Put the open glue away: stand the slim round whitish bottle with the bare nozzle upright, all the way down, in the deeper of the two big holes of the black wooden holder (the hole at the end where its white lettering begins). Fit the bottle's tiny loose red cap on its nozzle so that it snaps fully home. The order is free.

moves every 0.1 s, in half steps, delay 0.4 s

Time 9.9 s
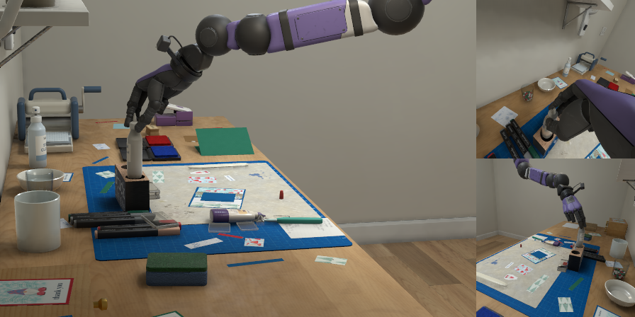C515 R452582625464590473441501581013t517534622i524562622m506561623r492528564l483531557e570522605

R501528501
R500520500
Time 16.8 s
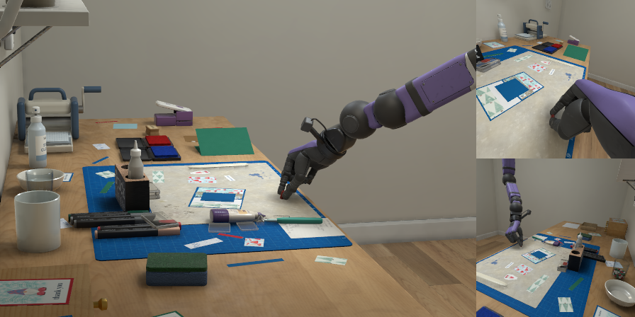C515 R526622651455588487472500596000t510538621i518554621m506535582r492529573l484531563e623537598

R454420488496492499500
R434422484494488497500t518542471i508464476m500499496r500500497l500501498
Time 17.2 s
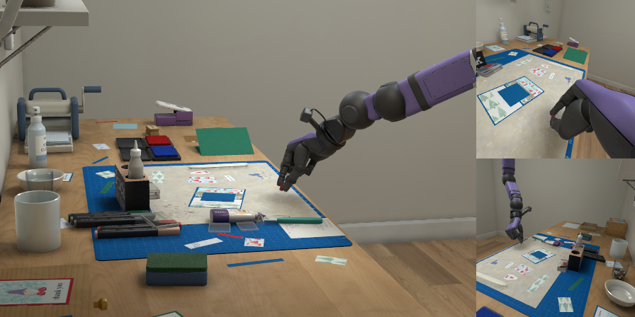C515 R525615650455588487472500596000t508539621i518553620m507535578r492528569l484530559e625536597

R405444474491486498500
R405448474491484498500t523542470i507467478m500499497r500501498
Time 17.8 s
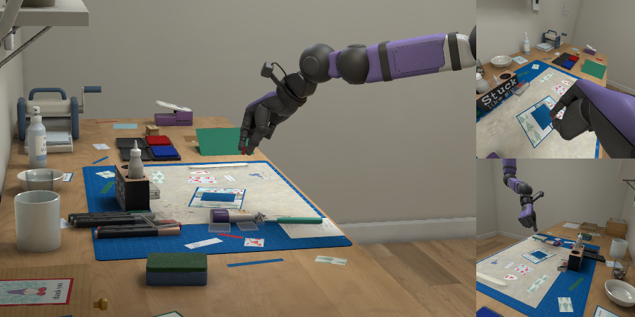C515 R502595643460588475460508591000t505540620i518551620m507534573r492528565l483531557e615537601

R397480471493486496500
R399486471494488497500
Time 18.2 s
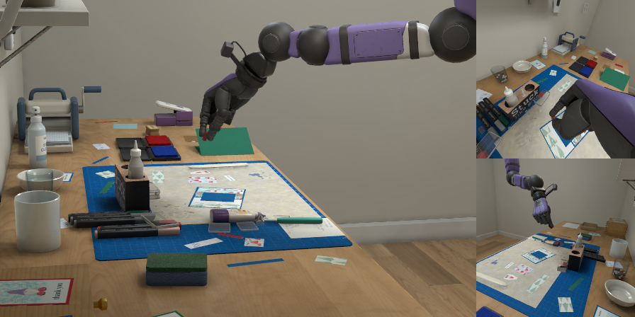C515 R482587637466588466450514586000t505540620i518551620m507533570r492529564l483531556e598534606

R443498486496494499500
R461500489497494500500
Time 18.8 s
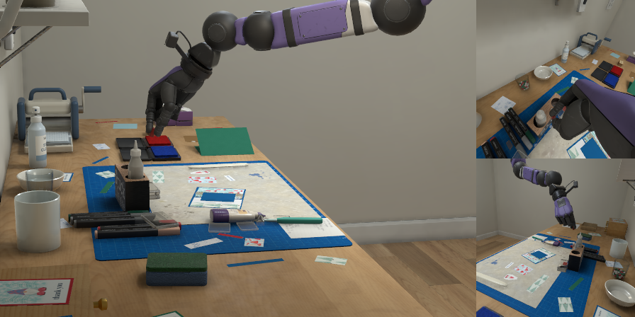C515 R458585630472587458443520579000t505540620i518551620m507533570r492528564l483531556e572523611

hold
hold
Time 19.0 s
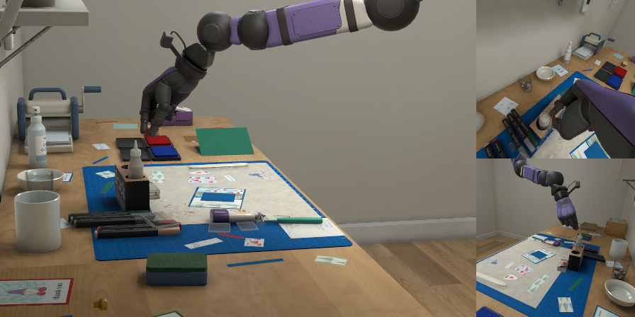C515 R456585629473586458442520579000t505540620i518551620m507533570r492528564l483531556e569521612

hold
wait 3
R499498501e501514499
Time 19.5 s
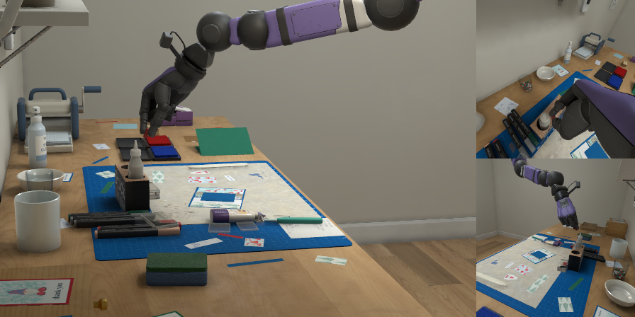C515 R456585629472586458442520579000t505540620i518551620m507533570r492528564l483531556e569521611

Re503528500
Re504538498
Re504540498
Re504544498
Re504546498
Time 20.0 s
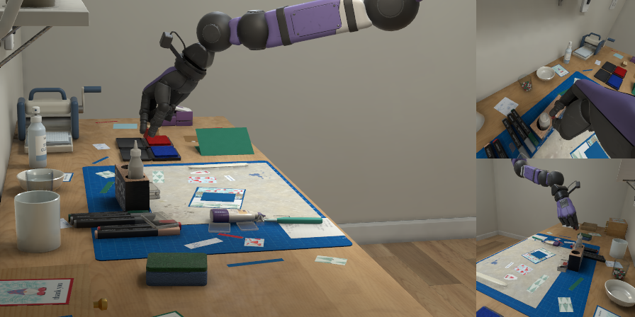C515 R456585629472586458442520579000t505540620i518551620m507533570r492528564l483531556e569522611

Re501546499
Re500542500
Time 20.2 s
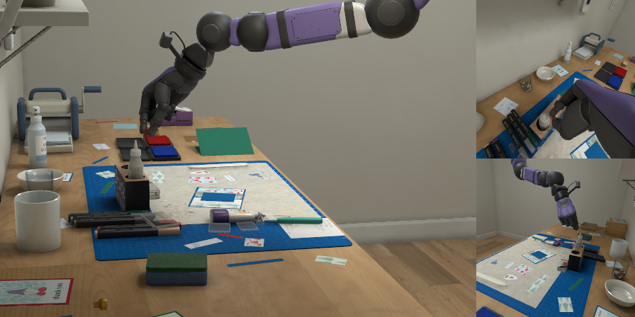C515 R456585630472586458442520579000t505540620i518551620m507533570r492528564l483531556e570525611

R499500499e500538500
Re497530500
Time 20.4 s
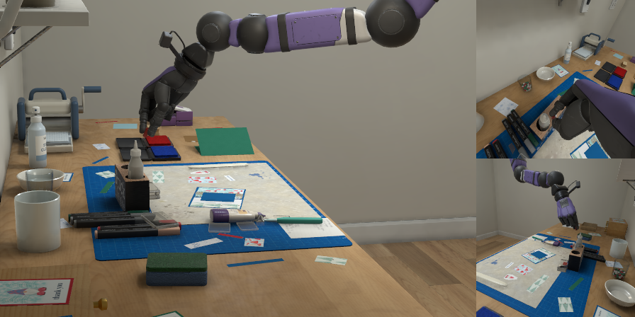C515 R456585630472586458442520579000t505540620i518551620m507533570r492528564l483531556e570530611

R500502500e497524500
Re499516501
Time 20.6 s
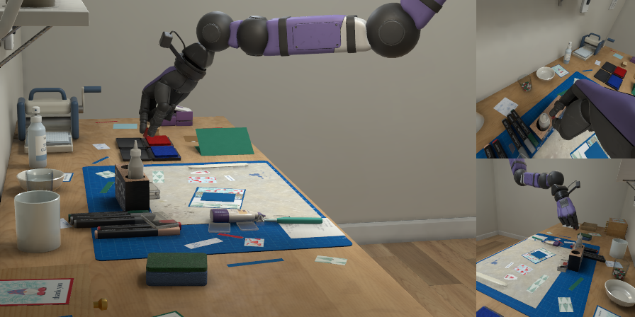C515 R456585630472586458442520579000t505540620i518551620m507533570r492528564l483531556e570534611

hold
hold
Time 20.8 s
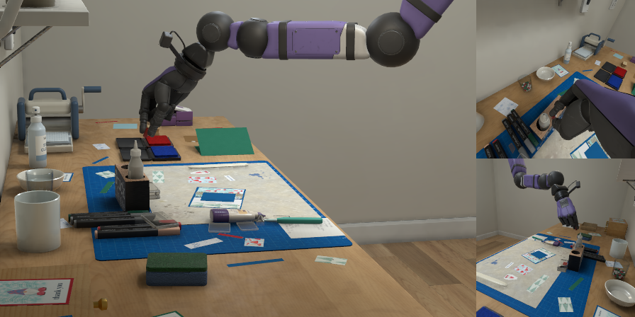C515 R456585629472586458442520579000t505540620i518551620m507533570r492528564l483531556e570538611

hold
hold
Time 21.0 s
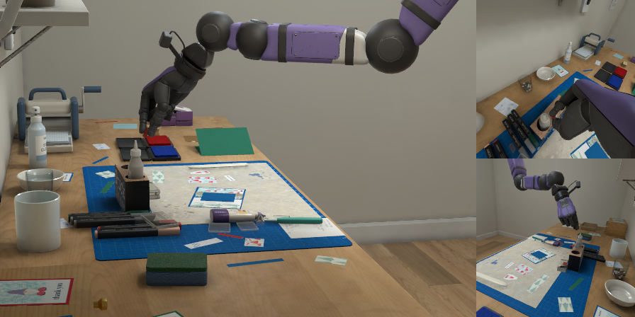C515 R456585629472586458442520579000t505540620i518551620m507533570r492528564l483531556e570541611

hold
R494500500495504488500
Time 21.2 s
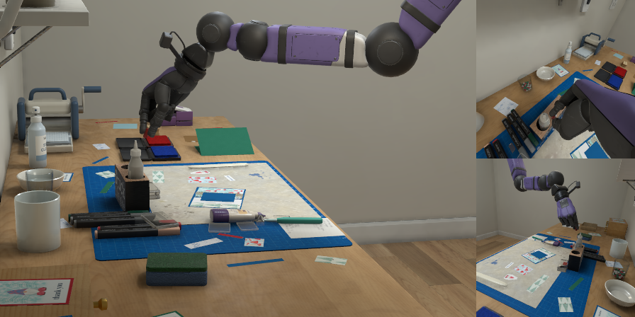C515 R456585629472586458442520579000t505540620i518551620m507533570r492528564l483531556e570542611

R487500502493508475500
R478498504491510468500
R483500504490510467500
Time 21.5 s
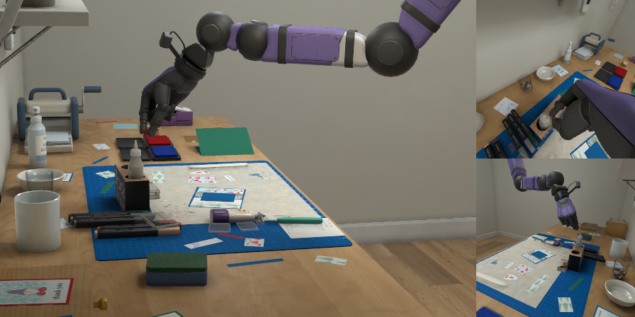C515 R456585629472586458442520579000t505540620i518551620m507533570r492528564l483531556e570542611

R489502503490508472500
R492498503493506481500
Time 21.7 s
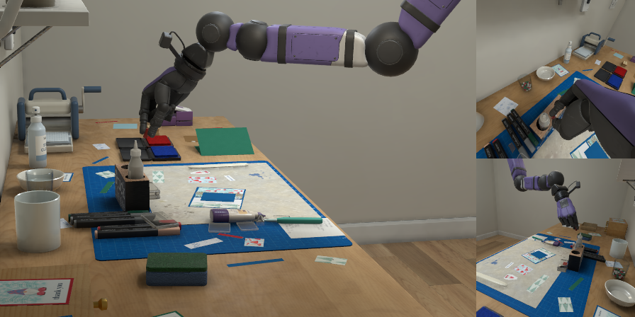C515 R456586629474587457443522579000t505540620i518551620m507533570r492528564l483531556e569541611

R497502503497502489500
R499500501
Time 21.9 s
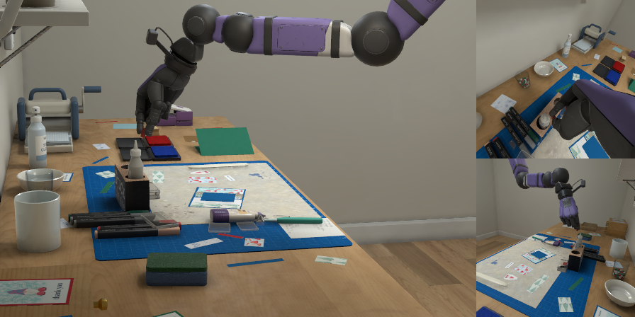C515 R454585630482588455448530580000t505540620i518551620m507533570r492528564l483531556e562536612

hold
hold
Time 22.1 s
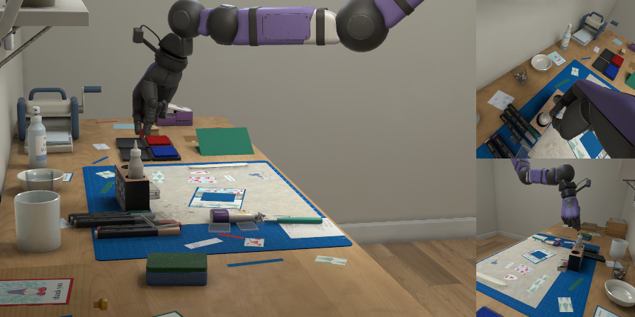C515 R453585630490587452455538580000t505540620i518551620m507533570r492528564l483531556e555530613

hold
hold
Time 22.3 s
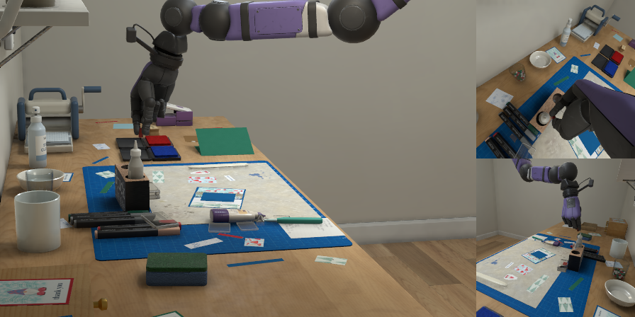C515 R453585630493587451457542580000t505540620i518551620m507533570r492528564l483531556e553527614

hold
R500500497
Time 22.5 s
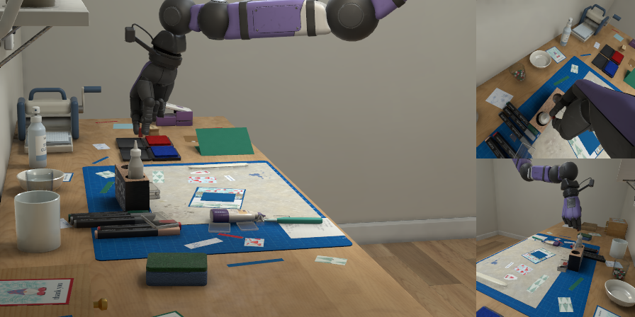C515 R453585630493587451457542580000t505540620i518551620m507533570r492528564l483531556e552526614

R497500494
R497500492
R494500492
R495500490
R494500492
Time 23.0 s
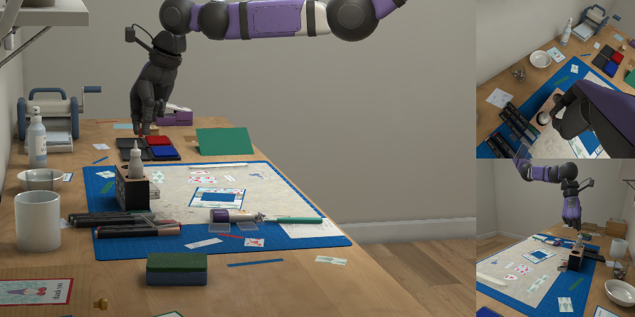C515 R453585630493587451457542580000t505540620i518551620m507533570r492528564l483531556e552526614

R494500492
R495500493
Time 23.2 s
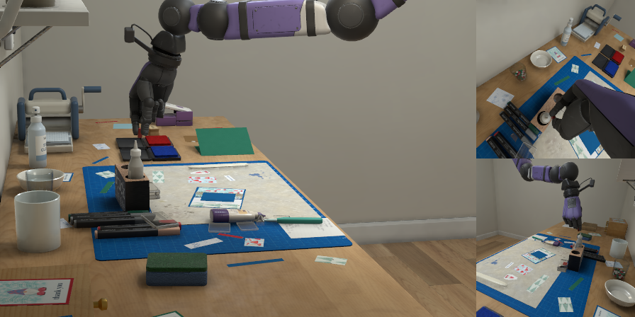C515 R453585629493587451457542580000t505540620i518551620m507533570r492528564l483531556e552526614

R497502494
R498506496
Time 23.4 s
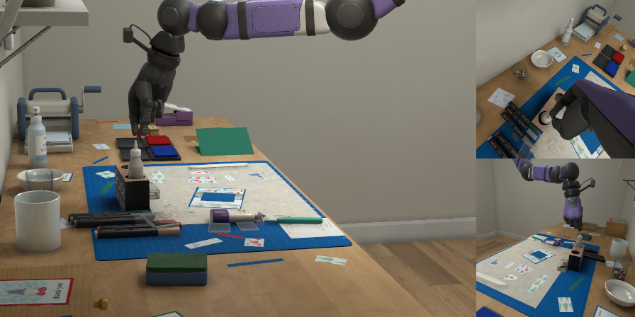C515 R452585628493587451457542580000t505540620i518551620m507533570r492528564l483531556e552526613

R499508499
R500508500
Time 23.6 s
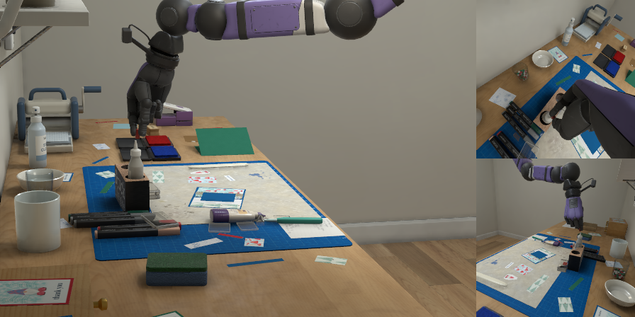C515 R452585628494587451457542580000t505540620i518551620m507533570r492528564l483531556e551525613

R501510501
R500512500
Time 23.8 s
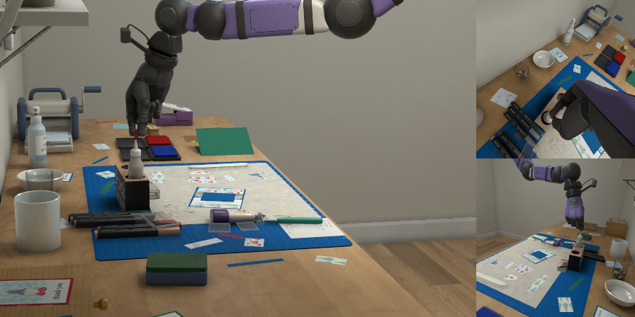C515 R451585627493587451457542580000t505540620i518551620m507533570r492528564l483531556e551525613

R500512500
R500512500
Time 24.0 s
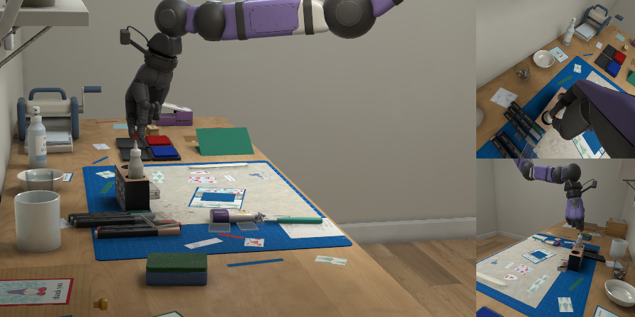C515 R451586627493587451457542580000t505540620i518551620m507533570r492528564l483531556e551525613

R501514501
R500512500
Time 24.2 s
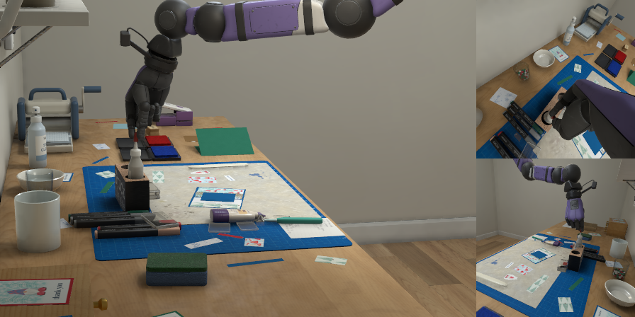C515 R451587627493587451457542580000t505540620i518551620m507533570r492528564l483531556e551525613

R500500500
Rt525542469i508467479
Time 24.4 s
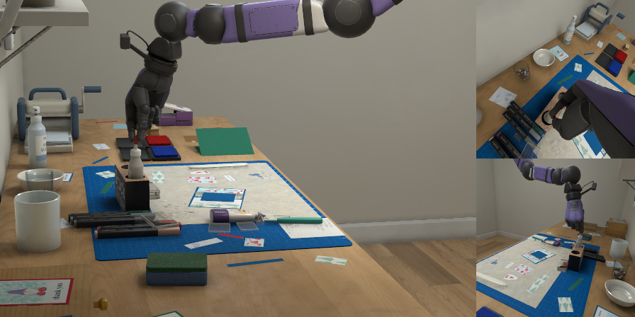C515 R451588627493587451457542580000t505540620i518551620m507533570r492528564l483531556e550525613

hold
hold
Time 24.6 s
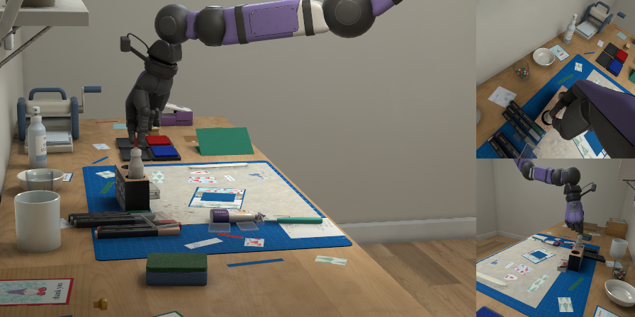C515 R451589627493587451457542580000t505540620i518551620m507533570r492528564l483531556e550525613

hold
hold
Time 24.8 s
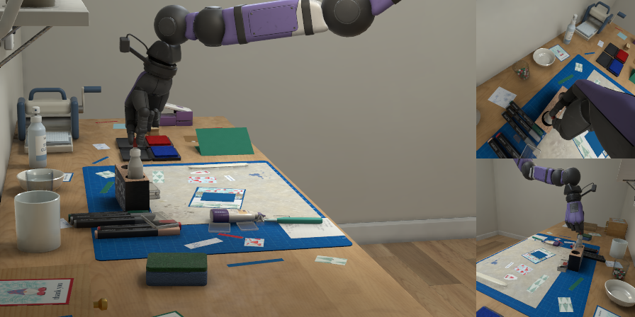C515 R451589627493587451457542580000t505540620i518551620m507533570r492528564l483531556e550524613

R503506500
R503510500
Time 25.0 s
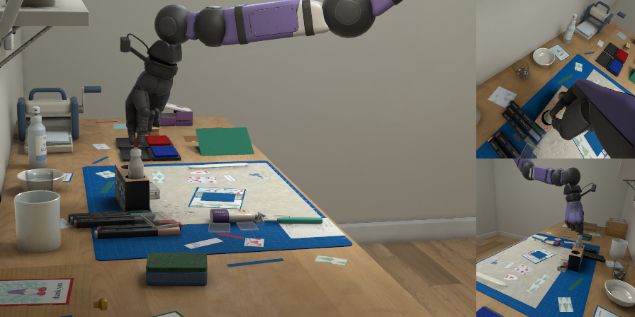C515 R451589627493587451457542580000t506540620i518552620m507533570r492528564l483531556e550525613

R506514500
R507516498i508468480
